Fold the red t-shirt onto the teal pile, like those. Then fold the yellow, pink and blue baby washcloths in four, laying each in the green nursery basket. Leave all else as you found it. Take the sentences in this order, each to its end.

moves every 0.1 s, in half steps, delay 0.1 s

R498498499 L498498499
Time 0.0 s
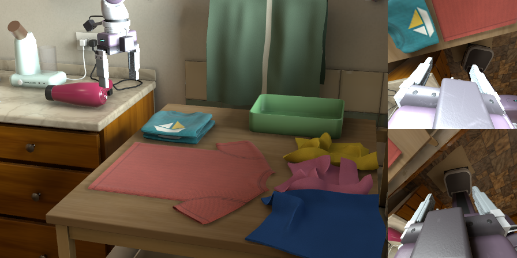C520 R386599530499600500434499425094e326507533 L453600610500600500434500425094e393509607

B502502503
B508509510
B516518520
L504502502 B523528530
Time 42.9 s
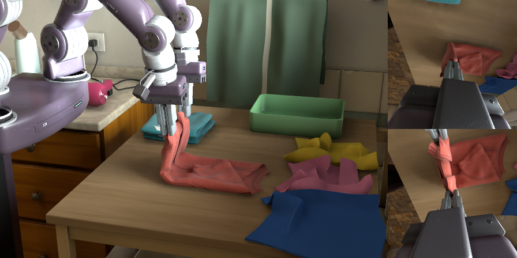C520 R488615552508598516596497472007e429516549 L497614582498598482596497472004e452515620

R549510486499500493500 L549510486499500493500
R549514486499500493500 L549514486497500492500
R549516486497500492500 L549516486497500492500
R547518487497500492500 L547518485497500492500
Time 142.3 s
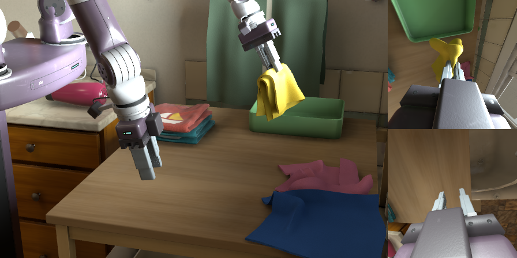C520 R480621512521597512476517405035e431509527 L559596622545587481574452454009e474508638

L558498542491484485500
L555498539491486485500
L555500539494486484500
L555504539494488484500
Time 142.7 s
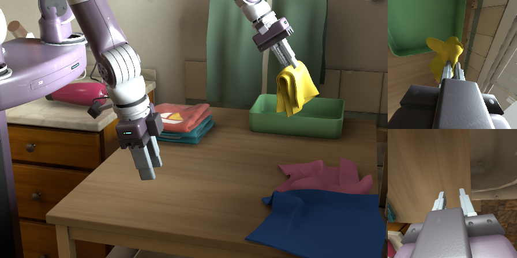C520 R480621512521597512476517405035e431509527 L572596631555581481574442466009e479515643

L556510537493488486500
L556514537493490486500
L556516532494490484500
L551518528494492484500
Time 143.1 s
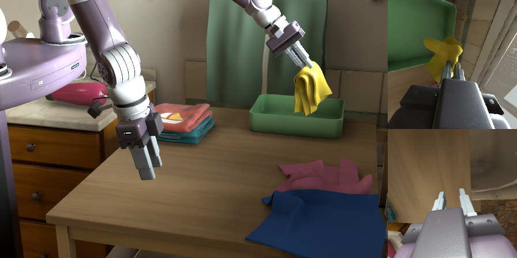C520 R480621512521597512476517405035e431509527 L584599639564575482571434475009e484525647

L544518523495492485500
L535518515495494487500
L527520507497496488500
L522528500498498490500
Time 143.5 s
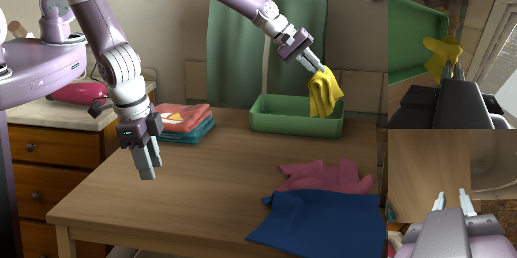C520 R480621512521597512476517405035e431509527 L593604643571568483566427481009e488537650

L517532496498500490500
L512536492498502490500
L509538493498500490500
L507534494499500493500
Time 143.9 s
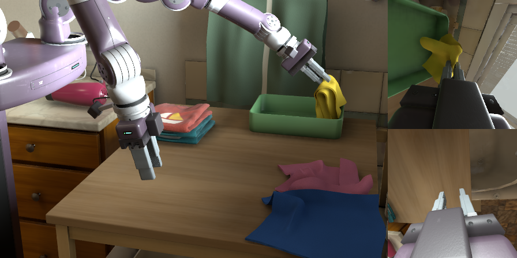C520 R480621512521597512476517405035e431509527 L597611643575564482561423482009e489548650

L503526497498500495500
L499514497
hold
hold
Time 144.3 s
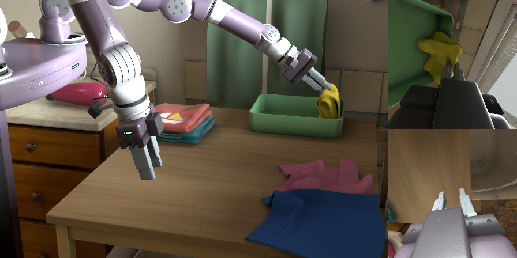C520 R480621512521597512476517405035e431509527 L598616642577561481559421483009e489556650

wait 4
L496496498
hold
hold
hold
L497502503
L494508504
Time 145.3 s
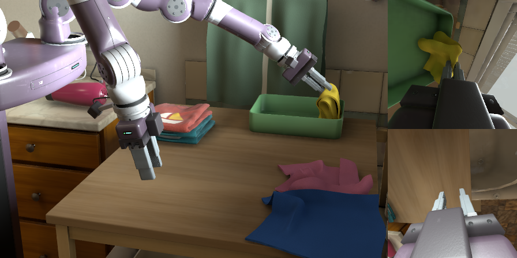C520 R480621512521597512476517405035e431509527 L598616642577561481559421483009e489556650

L491512505
L491512505
L489512506
L485512505
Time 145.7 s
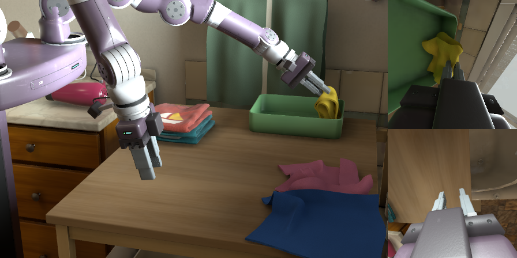C520 R480621512521597512476517405035e431509527 L597619643577561481559421483009e488558650

L481510505500500500500
L478506506501500503500
L474504506
L466506508502500505500
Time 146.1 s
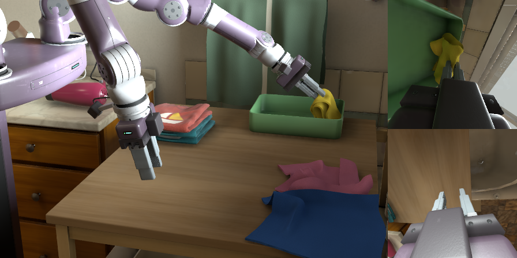C520 R480621512521597512476517405035e431509527 L594621645576562482560422483009e486558651

L464506509501500507500
L463504510501500509500
L463506510503500508500
L464508509503502508500
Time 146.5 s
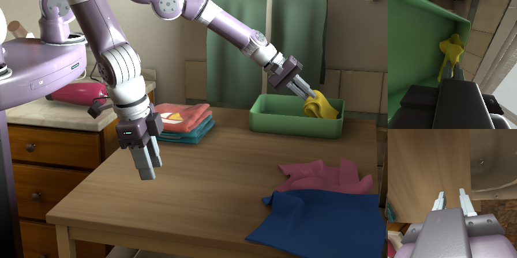C520 R480621512521597512476517405035e431509527 L587623647573566482563425482009e483554652

L466508508501502507500
L468508508501500509500
L471510507501500509500
L474510506501502509500
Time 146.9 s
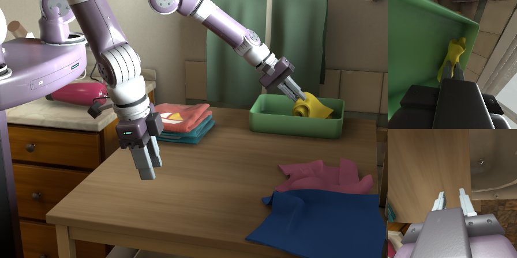C520 R480621512521597512476517405035e431509527 L581625648570570483567428481009e481550652

L472512505499504508500
L473512508499502508500
L475512509501502507500
L476510505501502507500
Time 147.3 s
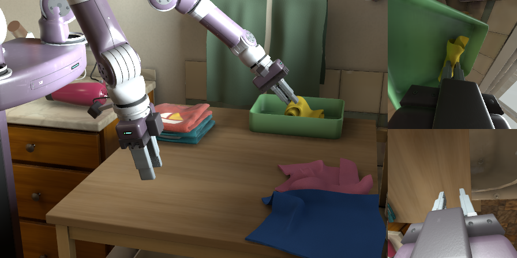C520 R480621512521597512476517405035e431509527 L575628650565574481571432480009e480548654

L477510503501500507500
L479508504502500505500
L482508506502500505500
L485506505500500504500
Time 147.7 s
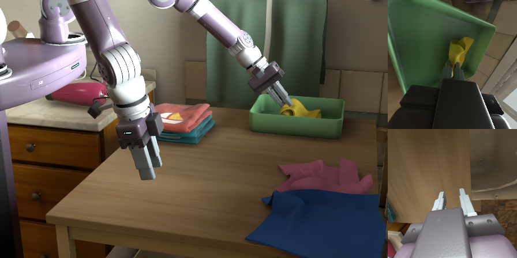C520 R480621512521597512476517405035e431509527 L571631651562576482573436478009e479547654

hold
hold
hold
L500500500501500503500
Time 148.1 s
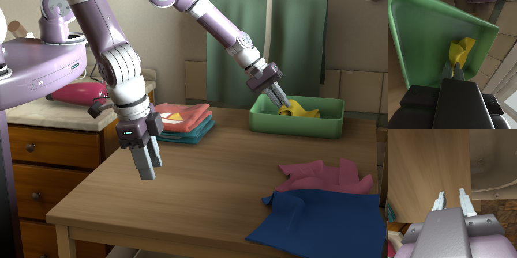C520 R480621512521597512476517405035e431509527 L570631651561577482574437478009e479546655

L503502499
L504504500
L508504501
L509504499
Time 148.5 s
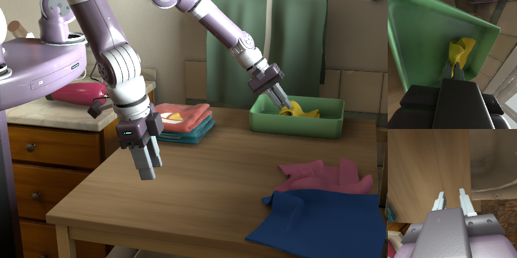C520 R480621512521597512476517405035e431509527 L571633651560578482575438478009e481547654

L511504500502500501500
L511506500
L511508500500500500500
L513508499499500497500
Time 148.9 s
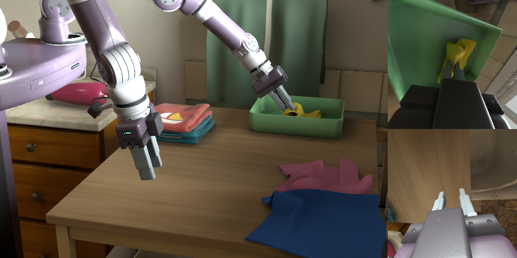C520 R480621512521597512476517405035e431509527 L574634651559579483576438478009e483549654

L513508499500500496500
L513510499498500495500
L513510499498500495500
L513510499498500495500
